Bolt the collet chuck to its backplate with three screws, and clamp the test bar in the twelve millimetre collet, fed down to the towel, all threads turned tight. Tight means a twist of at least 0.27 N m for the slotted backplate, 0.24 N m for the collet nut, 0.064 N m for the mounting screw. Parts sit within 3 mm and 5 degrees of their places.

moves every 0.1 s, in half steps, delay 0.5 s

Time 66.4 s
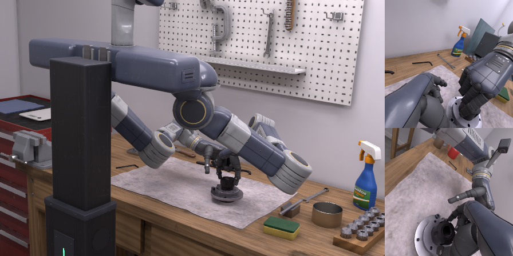C514 R537651651500600500432500574037t515511624i515583626m506544574r490540566l479539559e567610559 L533649667527557423406500467068t515510623i515396624m506457575r490459567l479461559e476620625

Rt500481499i506516499m499540546
Rt500483498i506513498m500553538
Ri504510498m501544516
Rm501537508 L496500502
Rm502539503
Rm501518499
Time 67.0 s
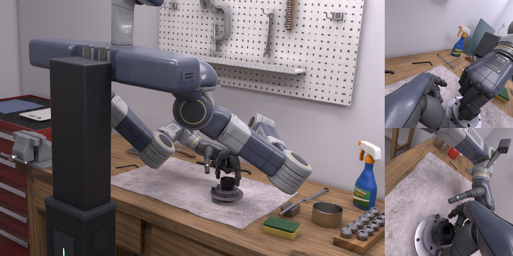C514 R537651651500600500432500574063t515498625i519596626m505556609r490540566l479539559e567610559 L533649667527557422406500467068t515510623i515396624m506457575r490459567l479461559e476620625

R498498501500500500500t500503501i500494501m500497499
Rt500511501i500488501m500483500 L491494504504498498500
R497498497t500515501i500486501 L483492516508494499500
Rt500512500i501488500m500487500 L470488534513490499500
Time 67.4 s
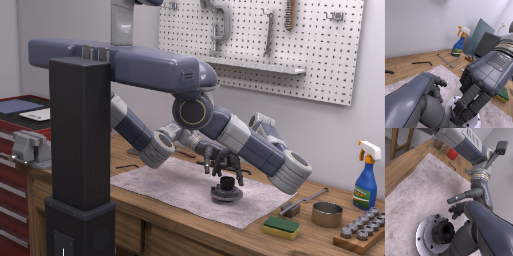C514 R537651651500600500432500574096t515488623i523606624m506601626r490540566l479539559e567610558 L533649667527557423406500467068t515510623i515396624m506457575r490459567l479461559e476620626

R498502501t500510500i501488500m500487501 L461486553518488497500e499500513
R498502501i500491500m500488501 L451482565524484497500e499502518
R496502500t500507500i500495500m500495500 L445480572527482498500e495506519
R497502499i500498500m500496500 L444480575529480497500e495508524
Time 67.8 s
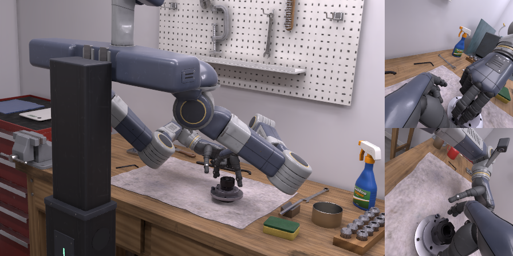C514 R537651651500600500432500574086t514496625i523596625m507599625r490540566l479539559e567610559 L532649668528559424406501466068t515510623i515396624m506457575r490459567l479461559e476621626

R497502499i500499500 L444478575529480497500e495506526
Rt501506500i500496500m500495500r500500499 L445478572529480497500e493506526
R497502499t500501500i500499500m500499500r499500500 L446480574529482497500e492506529
Rr499500500 L444480575529482497500e493506531
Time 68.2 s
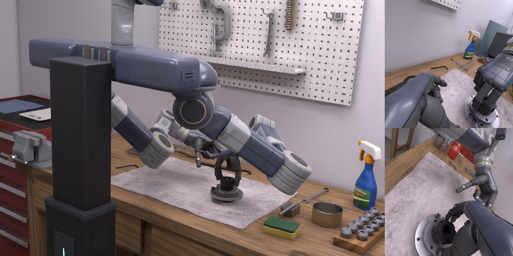C514 R537652651500600500432500574060t515508625i524582626m507584626r490540566l479539559e567610559 L524646681537569438410508456068t515510623i515396624m506457575r490459567l479461559e476621628

R498502501r500500501 L444480575529480497500e492504529
Ri500501500r501500500 L446482574529480497500e492504527
R496500500 L445482572529480497500e492502529
L445482572529480497500e492502529
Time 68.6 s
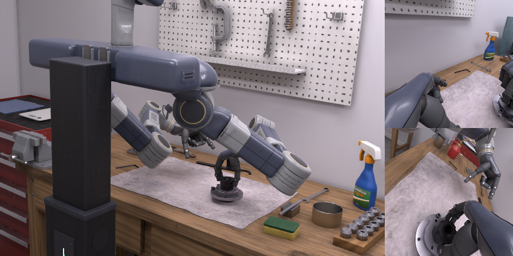C514 R537652651500600500432500574050t515514624i524579626m507580626r490540566l479539559e567611558 L512641699546580461418521447068t515510623i515396624m506457575r490459567l479461559e474623633

R497500499 L446480574529480497500e492500529
L448482573529480497500e492500529
L448482573529480497500e492500527
L452484567527482498500e492500527
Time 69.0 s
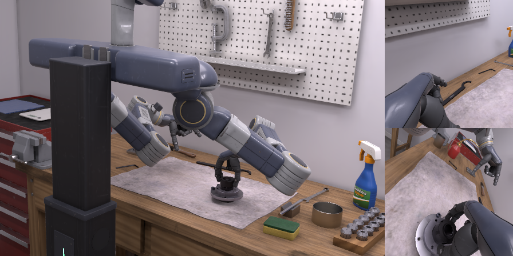C514 R537653651500600500432500574053t515513624i524580625m507581626r490540566l478539559e567611558 L500638716552585486427535442068t515510623i515396624m506457575r490459567l479461559e472624639

L456486557523484499500e494498522
L467490541518488497500
L480492525512492497500
L489496511
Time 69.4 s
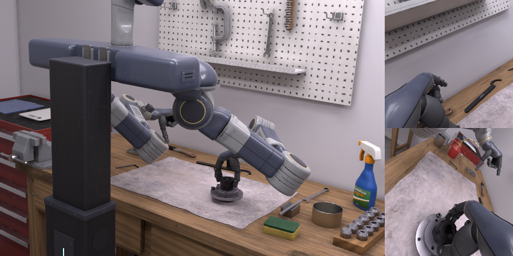C514 R537653651500600500432500574053t515513624i524581625m507581626r491540566l479539559e567611558 L489634734554583513437550441068t515510623i515396624m506457575r490459567l479461559e471624646

L494498502502498499500
hold
hold
hold
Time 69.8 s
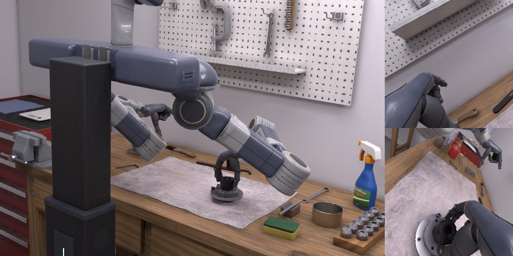C514 R537653651500600500432500574053t515513624i524581625m507581626r491540566l479539559e567611558 L481631746553579531444560443068t515510623i515396624m506457575r490459567l479461559e469624651

hold
hold
hold
hold
hold
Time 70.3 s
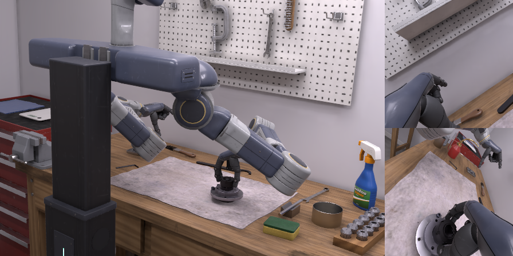C514 R537653651500600500432500574053t515513624i524581625m507581626r491540566l479539559e567611558 L480631747552579533445561443068t515510623i515396624m506457575r490459567l479461559e469624651

R497498497497540499500
R496496495497580499500
R496494495500594500500
R497496499500598500500
R498498501500602500500
R498498501501604497500
R498498501499604498500
R498498501500604500500t500502500i500498500m500498500
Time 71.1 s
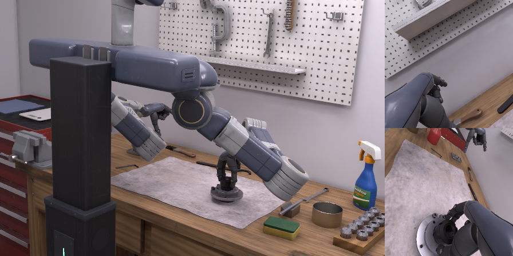C514 R537653651500600499465501594053t515513624i524581625m507581626r491540566l479539559e564613554 L480631747552579533445561443068t515510623i515396624m506457575r490459567l479461559e469624651

R497500499499606498500t500505500i500495500m500494500e457534597
R498502496497602499500i500495500
R497502497497540499500t500505500i500495500m500495500
R497502497497454499500t501510498i499496499m500495498r500500499e518492460
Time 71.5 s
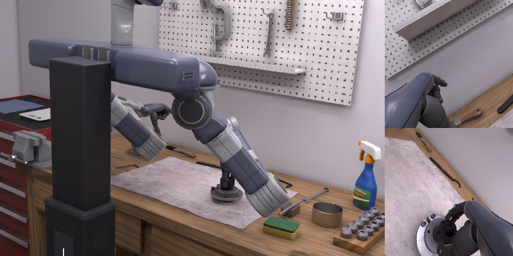C514 R537652651499600500541501591053t515513624i524581625m507581626r491540566l479539559e554626556 L480631747552579533445561443068t515510623i515396624m506457575r490459567l479461559e469624651

R500500496497404499500t502525495i499489498m499487496r500500497l500500498
R500500494500392500500t503539488i498482496m499481493l501500497e547464408
R498500496500390500500t502538488r500500497
R501500497500390500500t500536488i498481495m500479493r499500497l501501497
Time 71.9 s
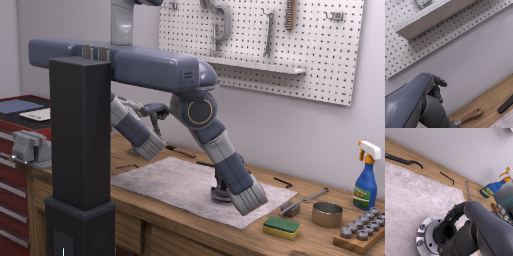C514 R537652652499600501591501542046t514515625i524576626m507577626r491540566l479539559e544634575 L480631747552579533445561443068t515510623i515396624m506457575r490459567l479461559e469624651

R501502497500394500500t499530490i498484496m500483495
R501502497500398500500t498525493i498487497m500486496r500500497l500500498 L500500500
R502502499501400502500t497517496i499492499m500490498r500501497l500500498
R503500501501400502500t497513498i499494499m501492499l500500498
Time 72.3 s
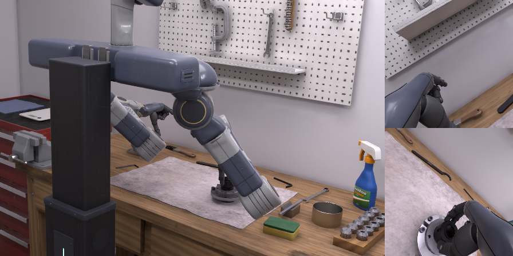C514 R536652651499600499544501590040t517520624i524574625m506575625r491540563l479539557e550630561 L480630747552578533445561443068t515510623i515396624m506457575r490459567l479461559e469624651

R503500501500398500500t496510498i500495499m501494499r500501497l500501498
R501502502500394500500t496510498i500496499l500501498
R501500502501392502500t496512498i499495500m500493499r500501498
R499500503499390503500t497519497i499493499m500490498l500501499
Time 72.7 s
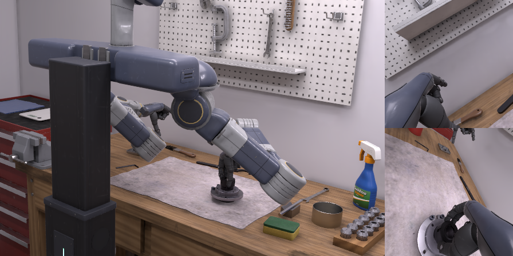C514 R536652651501600499458501591041t517519624i524574625m505575625r490540559l479540554e565612554 L480631747552578533445561443068t515510623i515396624m506457575r490459567l479461559e469624651

R497500503498390501500t498512498i499495499m500494499r500501500e503460613
R497500503500390500500t500502500i500499500m500499500r500500501l500500501
R495500504501406502500t500499500i500502500m500501500r500499501l500499501
R494500502501448502500t500497500i500503500m500503500e490480554
